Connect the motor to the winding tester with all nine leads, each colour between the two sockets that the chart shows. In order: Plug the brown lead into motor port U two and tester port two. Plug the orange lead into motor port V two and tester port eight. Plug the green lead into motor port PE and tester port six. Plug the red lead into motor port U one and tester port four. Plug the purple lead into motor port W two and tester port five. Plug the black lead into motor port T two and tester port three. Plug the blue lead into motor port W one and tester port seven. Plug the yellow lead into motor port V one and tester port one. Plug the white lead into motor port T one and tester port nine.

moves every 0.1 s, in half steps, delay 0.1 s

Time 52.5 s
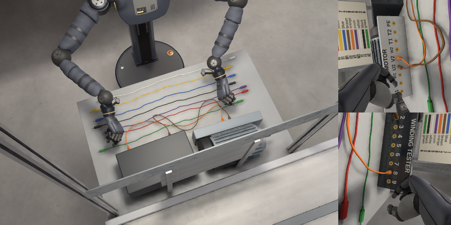C568 R417898372459562433583496444008t515530624i516563625m506544574r490540566l479539559e356862469 L569898426574562474529505596008t515469624i515437625m507457574r490460566l479461559e569822522

R480508491499536497500 L522506511497462501500e499536489
R482510492499536497500 L520508510496464501500e496538486
R482510492499536497500e532510485 L519514512496464501500e493540483
R485514493499536497500e536510484 L518516510497462501500
R486516491497536497500e541512484 L517518507497462501500
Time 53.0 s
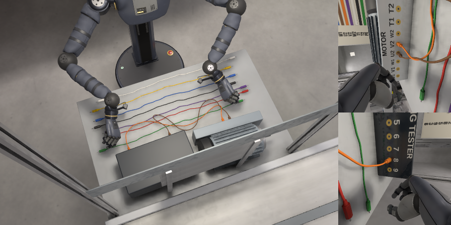C568 R410900370441563449560492420008t515530624i516563625m506544574r490540566l479539559e364866466 L575900430578562499495508600008t515469624i515437625m507457574r490460566l479461559e569832518

R488520492497536497500 L515518507496462501500
R487524494499532497500 L513524506496466501500
R487530496500520500500 L512532508497480501500
R486534498 L512536510
R492522499 L508522509
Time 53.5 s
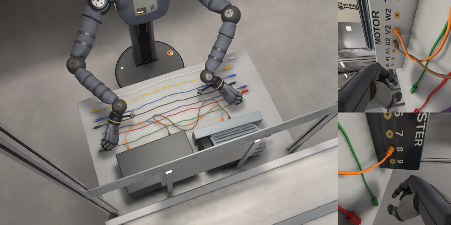C568 R406906369431564467535490407008t515530624i516563625m506544574r490540566l479539559e373869463 L578907433574564520466510593008t515469624i515437625m507457574r490460566l479461559e563839512

R497508501
hold
hold
R500516500500502500500 L501516498
R498532499500506500500 L499532497500502500500
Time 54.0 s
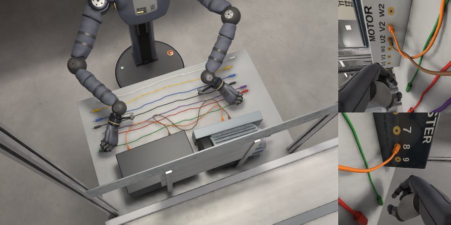C568 R405909369430564467535490407008t515530624i516563625m506544574r490540566l479539559e374870463 L579909434574564520466511593008t515469624i515437625m507457574r490460566l479461559e564841512

R500538500 L497538497
R502534501 L499534497
R500528500 L499528502
R500518500 L499518502e494508494
R499510502 L499510502e494500494
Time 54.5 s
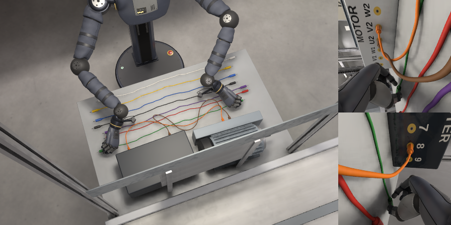C568 R405918369429564469532490406008t515530624i516563625m506544574r490540566l479539559e376874464 L579918434574564519467510594007t515469624i515437625m507457574r490460566l479461559e562846511

L502508501t502501500e498498499
Rt502498501 Lt503502500e500500500
Rt503498501
Rt503502501i500496500 Lt504498501i501503500
Rt503504500i500495500 Lt503497501i500504500
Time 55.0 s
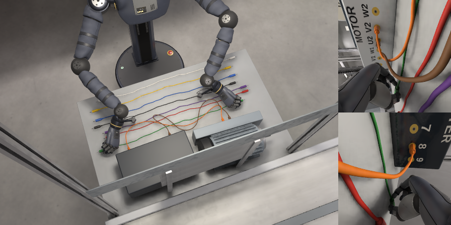C568 R405919369429564469532490406007t512532624i516563625m506544574r490540566l479539559e377874464 L579918434575564519467511594007t512469623i515437625m507457574r490460566l479461559e561846510

Rt502505500i500495500 Li500504500
Rt503506500i501495500 Lt503495500i500504500
Rt503502499i501498499 Lt503494500i500505500
Rt503506498i501494498m500500498r500500499l500500499 Lt503498500i500501500
Rt504509497i501491497m500500497r500500497l501500497 Lt504495498i501505498m500500499r500500499
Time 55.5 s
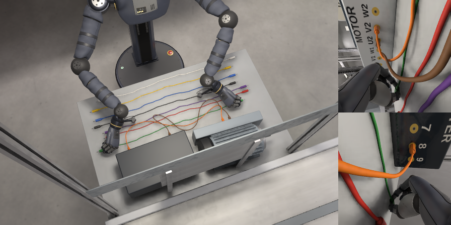C568 R405919369429564469532490406002t512535625i516559626m506544574r490540566l479539559e377874464 L579918434575564519467511594002t512466625i516441626m507457574r490460566l479461559e561846510

R501504498m500500497 Lt504491497i501509497m500500497r500500497l500500498
Rm500500497r500500497 L502504501l501500497
R501496498m500500497r500500497l501501497 L500496500m500500497r500500497
R500486500m500500497 L500486500t504491498m500500497r500500497l501499497
R500470500t503508498i501494498m500500497r500500497 L502472501t503492498i501507497m500500497r500500497
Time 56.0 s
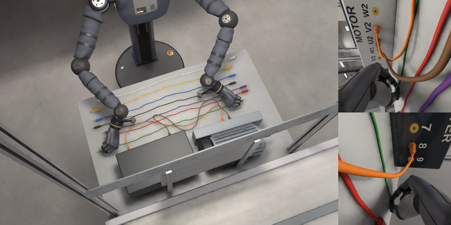C568 R405918369429564469532490406001t513535624i516558625m506544570r490540562l479539556e377874464 L579918434575564519467511594001t513465624i516442626m507457571r490460563l479461557e561846510

R500462500t501505499i501497499m500500497l500501498 L502462501t501495499i500504499m500500497r500500497l500500498
R500472500r500501499l499501499 L499472502m500500497r500499498l500499499
Rt500505499r499502500 Li501504499
R498500499m500500501l500500501 Lm499500500
L501500498
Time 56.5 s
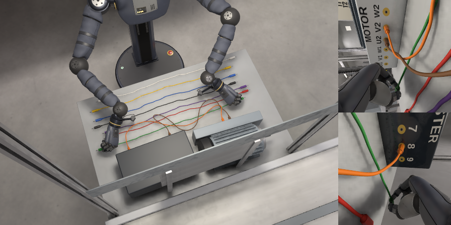C568 R405912369430564469532490406002t515535624i516558626m506544567r490541559l478541553e375872464 L579912434574564519467511594002t514466625i516442626m507456567r490459560l479460554e563842512

hold
hold
R499498502 L499498502
R499500502
R499500502
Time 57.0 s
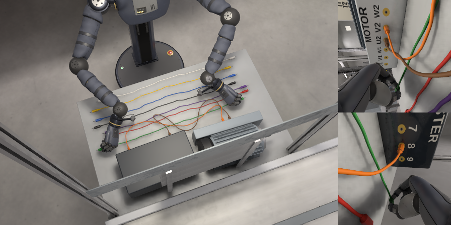C568 R405912369430564469532490406002t514535625i516559626m506544568r490542560l478541554e375872464 L579912434574564519467510594002t514466625i516442626m506456567r490459559l479460554e563842512

hold
hold
R506478502500492500500 L494476492503508499500
R512458502501482503500e472476502 L488454484503518499500
R513450504503472503500t499504499i500495499r500500501 L479444479503528499500
R517454507503464505500 L474450477505536497500
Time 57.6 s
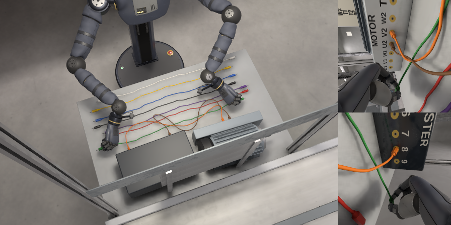C568 R407907369432563463540491409002t514535625i516559626m506544568r490542560l478541554e372870464 L577906431576563514475509596002t514466625i516442626m506456567r490459559l479460554e564839513

R522458509503462505500 L467458471507540498500
R527464508505462506500 L462468467507540498500t499494498i500505498r500500501l500500501e504472508
R532472510505462506500 L456476467507538498500e497474501
R538480512505460506500 L449482469507538498500i501506498e497480501
R541484511505460506500r500500499 L446486472506540500500t500493498i501507498m501500499r500499499l500500499e499484502
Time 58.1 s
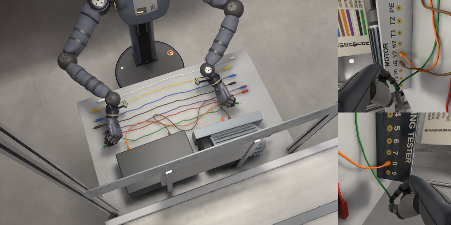C568 R414897371445561444570497428002t513534625i516558626m506544568r490542561l479541554e363864466 L568897422578561490510503599002t512466624i516442625m506456568r490459560l479460554e566831515

R541488511505462506500t501505498i501495498 L446490472506540500500t501494498i501505498e497484501
R543492511503462503500t501506498i501494498m500500499 L447494475506540500500t502493498i501506498
R543494511503462503500t501508498i501494498r500500499l500500499 L445496476507540498500t503492498i501507498m500500498r499500498
R540496513505462506500t502509498i501493498m500500498r500501498 L444496478505538497500t503491498i501508498m500499498r499499498l500499499
R541500515505460506500t502510497i501492497m500500497r500501497l500501498 L443500480504538499500t503490497i501509497m500499498r500499498l500499498
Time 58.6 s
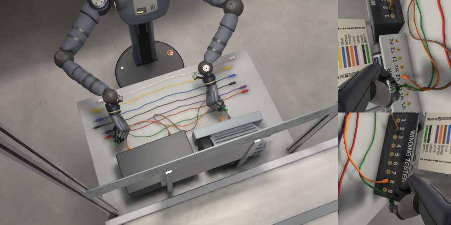C568 R426895373465561429590503457002t512535624i516558625m506544567r490542559l478541554e360860467 L553895414571561466545497589001t511465624i516443625m507456566r490458559l478460553e565828515

R541502515505460506500t502510497i501491497 L445504483506540500500m500499498r500499498
R541504515505462506500m500500497r500501498l500501498 L445504483507540498500t503489497
R541506515505462506500 L443504482507538498500
R539508515505462506500 L443506482506538500500e483494486
R538510512503462505500 L445510481506540500500e478494483
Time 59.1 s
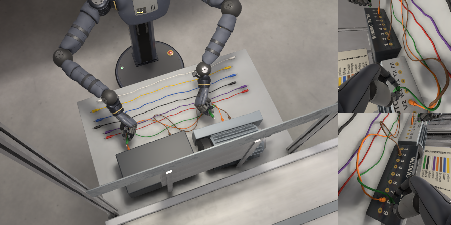C568 R438896377488563423599509492001t512535624i516558625m506545563r490543556l478542551e360856466 L537896409557563447573491567001t511465624i516443625m507455564r490457557l478459551e562826513

R539516510505460506500 L447516481507540498500e464484474
R537522508505460506500 L450522478507540498500e439468462
R536524505505462504500 L453528475506536500500t505490498m500500499r500500499
R531530501503472503500 L462526473502528501500t504491498i501508497e421480458
R530530499501480503500t502508497i501492497m500501500 L469524478503518499500t504492498i501507498e455512471
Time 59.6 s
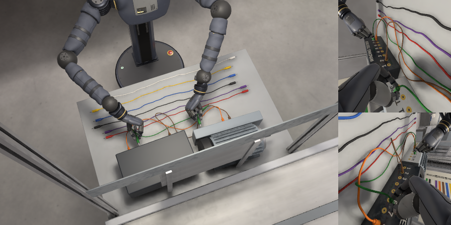C568 R449901379511566425596513526001t512535624i516557625m507544563r490543556l478542551e365856463 L523901402537565434592487538001t511465624i516443625m507455563r490457556l478459551e548820504

R521518500t502507498i501494498 L484522491t504491497i502508497e483518486
Rt502504499i501497499m500500501r500499501l501500501 L497508497500502500500t503494498i501505498m500500501e495510494
R499498502500500500500m500499503r500499502l501499502 Lt503496499i501504499m500501502r500500502l501500501e502502501
Li500504499m500501503r500501503l501501502
Rm500499503r500499502l500499502 Lt502495499i500504499m499501503
